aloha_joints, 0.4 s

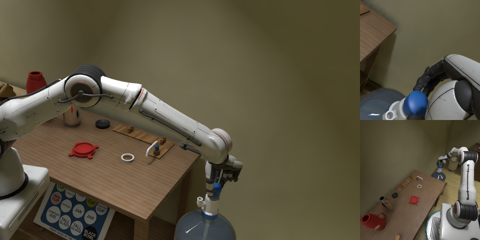R joints 85 49 68 25 60 -101, 243 -712 102, -1 0 -100, 91 -41 -1, 46, tips 21 32 176, 34 99 178, 9 100 178, -14 61 80, -31 60 72. Torso joints 523. Base. Camera -750 -604 877, 89 4 -46, 10 -99 10
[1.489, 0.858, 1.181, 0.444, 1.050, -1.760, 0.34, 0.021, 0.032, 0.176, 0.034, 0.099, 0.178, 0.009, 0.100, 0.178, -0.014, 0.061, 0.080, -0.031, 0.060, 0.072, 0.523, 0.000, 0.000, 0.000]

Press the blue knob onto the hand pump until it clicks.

[1.492, 0.857, 1.188, 0.456, 1.046, -1.769, 0.37, 0.021, 0.030, 0.176, 0.034, 0.103, 0.178, 0.009, 0.102, 0.178, -0.015, 0.061, 0.080, -0.031, 0.059, 0.072, 0.523, 0.000, 0.000, 0.000]
